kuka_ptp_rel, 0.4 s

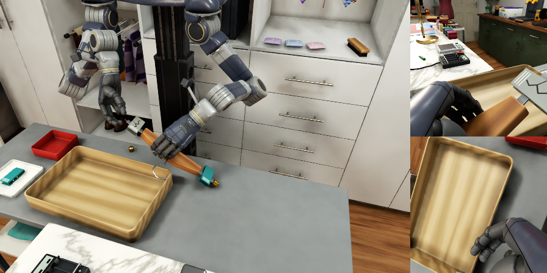R joints 1 54 -47 104 33 -108 173, 479 69 220, 47 75 -47, 5 -55 -83, 34, tips 15 22 124, 24 71 126, 6 71 125, -10 40 66, -22 39 60. L joints 80 44 -75 103 79 -62 8, 484 200 143, 2 -63 -77, -98 15 -14, 40, tips 16 -19 124, 21 -73 125, 4 -74 125, -12 -73 121, -27 -70 109. Torso joints 625. Base. Camera 1142 561 743, -75 -24 -61, -31 95 0

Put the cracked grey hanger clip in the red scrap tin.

R: PTP_REL {A1 -4.70, A2 -1.28, A3 -0.85, A4 -3.67, A5 -4.42, A6 2.78, A7 0.47}
R: GRIP(33.9)
L: PTP_REL {A1 0.07, A2 -0.13, A3 -0.10, A4 -0.07, A5 -0.05, A6 0.05, A7 -0.16}
L: GRIP(25.4)
SET_torso({t1 1.0})
